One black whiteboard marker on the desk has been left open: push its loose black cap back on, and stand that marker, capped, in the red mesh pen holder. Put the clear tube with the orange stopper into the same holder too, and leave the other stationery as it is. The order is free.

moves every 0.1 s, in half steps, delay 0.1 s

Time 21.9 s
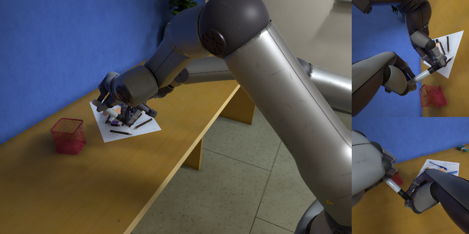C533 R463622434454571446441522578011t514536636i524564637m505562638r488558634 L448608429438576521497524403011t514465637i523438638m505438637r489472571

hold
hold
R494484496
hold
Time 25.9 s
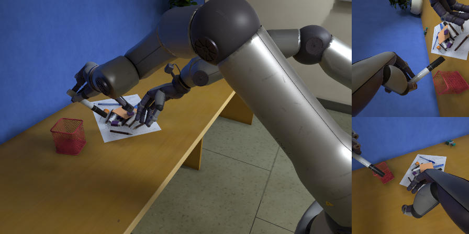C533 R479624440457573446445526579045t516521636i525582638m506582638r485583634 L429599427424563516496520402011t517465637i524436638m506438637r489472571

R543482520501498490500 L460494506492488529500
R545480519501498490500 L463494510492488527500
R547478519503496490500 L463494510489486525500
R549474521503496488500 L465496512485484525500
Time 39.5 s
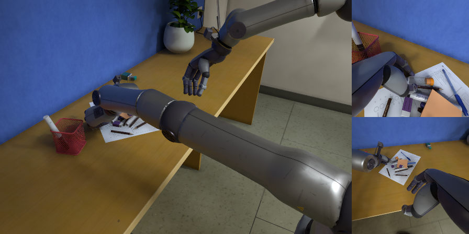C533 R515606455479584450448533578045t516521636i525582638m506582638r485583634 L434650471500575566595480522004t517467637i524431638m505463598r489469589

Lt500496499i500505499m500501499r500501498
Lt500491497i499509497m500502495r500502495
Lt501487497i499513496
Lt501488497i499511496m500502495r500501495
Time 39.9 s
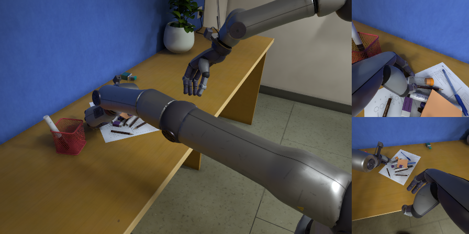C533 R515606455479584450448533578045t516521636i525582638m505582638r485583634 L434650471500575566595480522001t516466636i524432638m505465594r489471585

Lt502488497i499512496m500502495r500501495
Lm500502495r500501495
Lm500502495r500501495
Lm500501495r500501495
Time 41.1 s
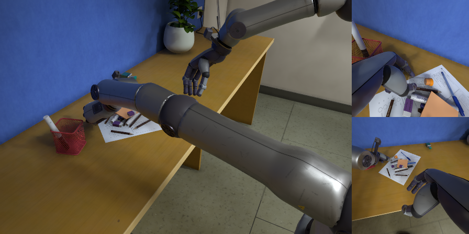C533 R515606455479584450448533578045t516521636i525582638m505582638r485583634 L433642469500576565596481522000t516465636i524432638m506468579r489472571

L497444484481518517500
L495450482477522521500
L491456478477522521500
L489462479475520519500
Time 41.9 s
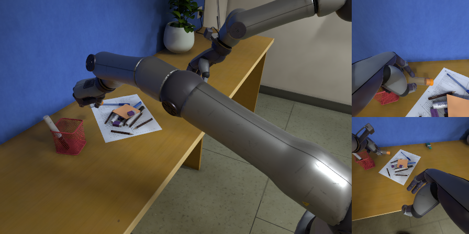C533 R515606455479584450448533578045t516521636i525582638m505582638r485583634 L429625459490592538599514493000t516465636i524432638m505468579r489472571

L487472475475522519500
L484472473475520519500
L485474475477520519500
L482474473477520519500
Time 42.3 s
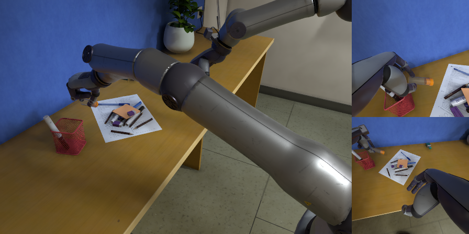C533 R515606455479584450448533578045t516521636i525582638m505582638r485583634 L425619453481595523593525474000t516465636i524432638m505468579r489472571

L484478473475520519500
L484478473475520521500
L485480475475520519500
L487480475475520519500
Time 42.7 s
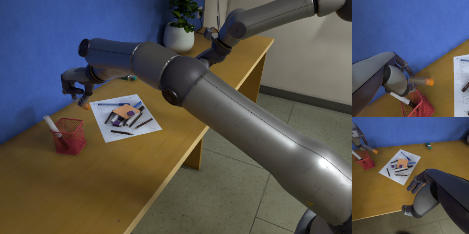C533 R515606455479584450448533578045t516521636i525582638m505582638r485583634 L421614447469595509583532454000t516465636i524432638m506468579r489472571

L487482475475520519500
L485484475475520519500
L485486475475520519500
L487490475475520519500
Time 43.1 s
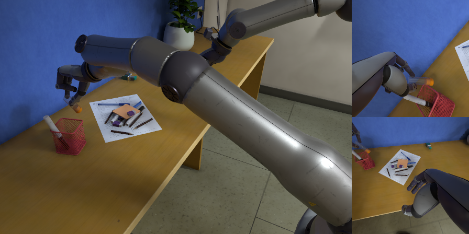C533 R515606455479584450448533578045t516521636i525582638m506582638r485583634 L417610441456590498570533436000t516465636i524432638m506468579r489472571

L487490477475520517500
L489494479475520517500
L489500483477518515500
L493508488483512511500
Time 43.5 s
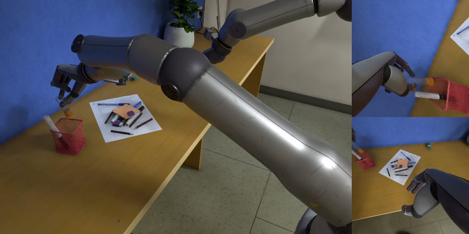C533 R515606455479584450448533578045t516521636i525582638m505582638r485583634 L414609436443582489555528421000t516465636i524432638m505468579r489472571

L496514492490508505500
L498510498496504502500
hold
hold
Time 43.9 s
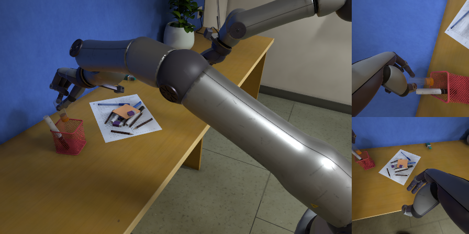C533 R515606455479584450448533578045t516521636i525582638m506582638r485583634 L414611435441580488551526418000t516465636i524432638m506468579r489472571

hold
L500518500498498498500
L500534502496498496500t504488496m500500499
L500548502496498496500
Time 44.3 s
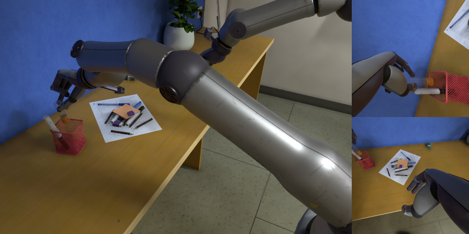C533 R515606455479584450448533578045t516521636i525582638m506582638r485583634 L414615435442580486552523418000t516465636i524432638m505468579r489472571

L500550502
L500550502
L500542500
L498534500
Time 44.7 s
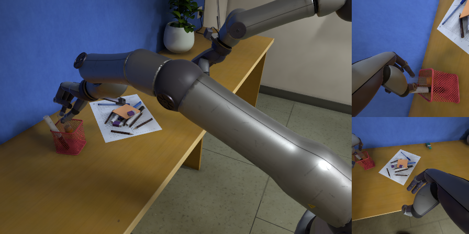C533 R515606455479584450448533578045t516521636i525582638m506582638r485583634 L414625435443581485553522418000t518465636i524432638m505468579r489472571

L500530500
L500520500
L500514500
L500508500
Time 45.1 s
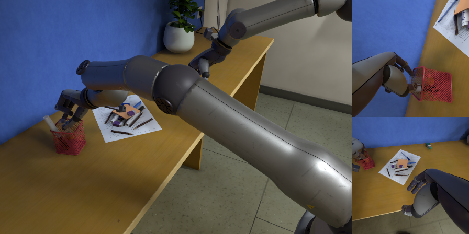C533 R515606455479584450448533578045t516521636i525582638m506582638r485583634 L414630435443581485553522418000t518465636i524432638m506468579r489472571

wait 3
Lt501494498i500506498
Lt500501500i500501500
Li500499500
Lt500501500i500498500
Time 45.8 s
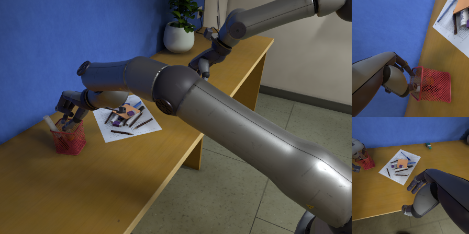C533 R515606455479584450448533578045t516521636i525582638m505582638r485583634 L414630435443581485553522418001t517467636i524432638m506468579r489472571

Lt500501500i500498500
Lt500502500i500498500
hold
Lm500499507r500500506
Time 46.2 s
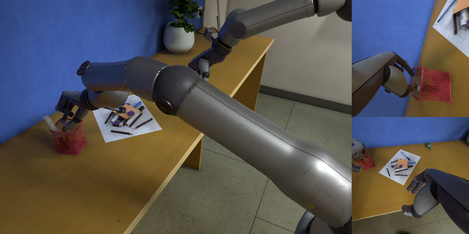C533 R515606455479584450448533578045t516521636i525582638m505582638r485583634 L414630435443581485553522418003t517468636i524429638m505468579r489472571

Lt500501500i500499500m500498512r500499510
Lt500501500i500499500m500497515r500499512
Li500499500m500497512r500498510
Lt499501500m500497508r500498507
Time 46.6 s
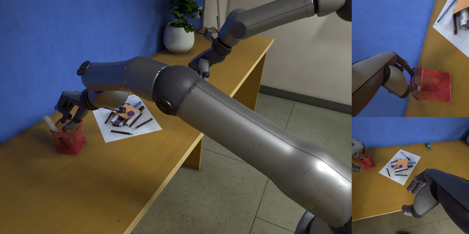C533 R515606455479584450448533578045t516521636i525582638m505582638r485583634 L414630435443581485553522418006t517469636i524428638m505466592r489472582

Lr500498505
Lm500499502
L500492502
L504478502m500500501
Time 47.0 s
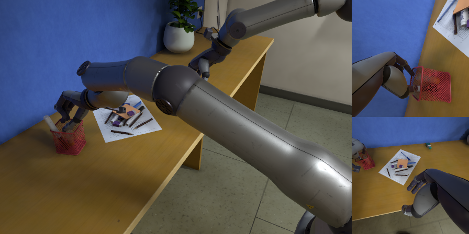C533 R515606455479584450448533578045t516521636i525582638m505582638r485583634 L414630435443581485553522418008t516470636i524427638m505464598r489469588

L510456501
L516436503500500498500
L524422497
L535418486502498496500
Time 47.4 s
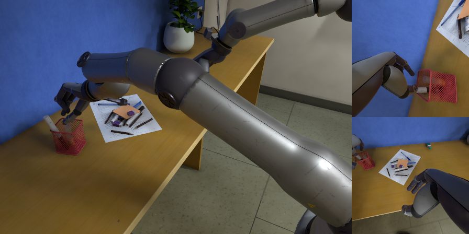C533 R515606455479584450448533578045t516521636i525582638m506582638r485583634 L416619436443581485553522418008t516470636i524427638m506464598r489469588

L547424473502498492500
L558438461501498488500
L563458450499496486500
L561474446499496488500
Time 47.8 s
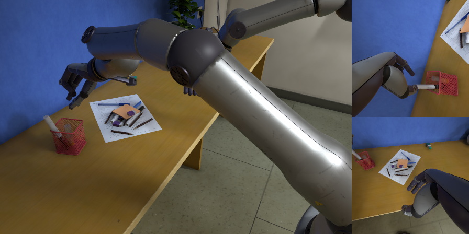C533 R515606455479584450447534578045t516521636i525582638m505582638r485583634 L427604429448584485555520419008t516470636i524427638m505464598r489469588

L553486453499496490500
L546492459499496490500
L536498468500498492500
L527500474500498494500
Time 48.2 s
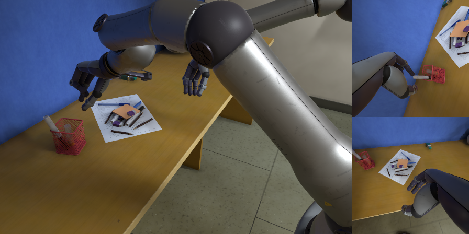C533 R515606455479584450447534578045t516521636i525582638m506582638r485583634 L439601419454587484558516421008t516470636i524427638m505464598r489469588

L517500483
L508498494
L502500500500500498500
hold
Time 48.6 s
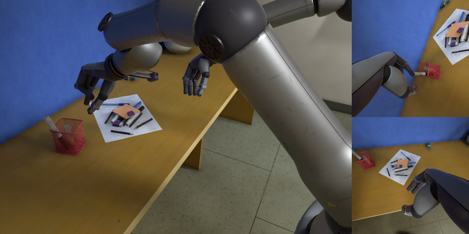C533 R515606455479584450448533578045t516521636i525582638m505582638r485583634 L442601416456588484559515421008t516470636i524427638m506464598r489469588

hold
hold
hold
hold
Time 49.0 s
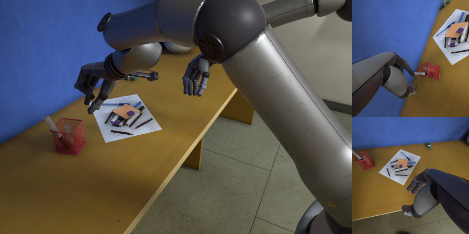C533 R515606455479584450448533578045t516521636i525582638m505582638r485583634 L442601417456588484559515421008t516470636i524427638m506464598r489469588

hold
hold
hold
hold
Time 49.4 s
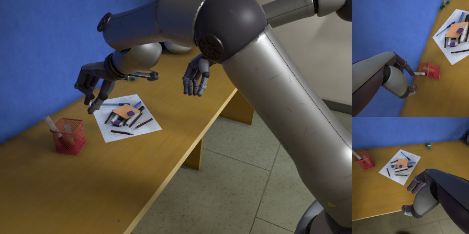C533 R515606455479584450448533578045t516521636i525582638m505582638r485583634 L442601417456588484559515421008t516470636i524427638m506464598r489469588

hold
hold
hold
hold
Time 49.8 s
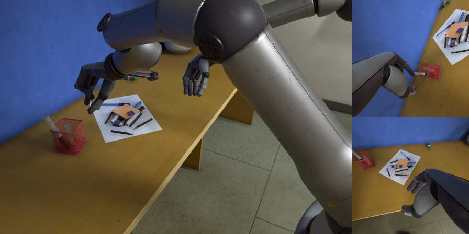C533 R515606455479584450448533578045t516521636i525582638m505582638r485583634 L442601417456588484559515421008t516470636i524427638m505464598r489469588

done
